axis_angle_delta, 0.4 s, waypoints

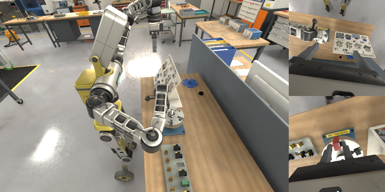R 363 -86 1012, 0 0 -100, -9 100 0, 33. L 329 90 1393, 0 0 -100, 0 100 0, 110. Base. Camera 325 -647 1688, -8 74 -67, 100 4 -7

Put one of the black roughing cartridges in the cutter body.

right position: 1.2 -2.8 2.3; rotation: 0.32 0.92 0.22 0.1
left position: 0.0 0.0 0.0
base: 0.0 0.0 0.0
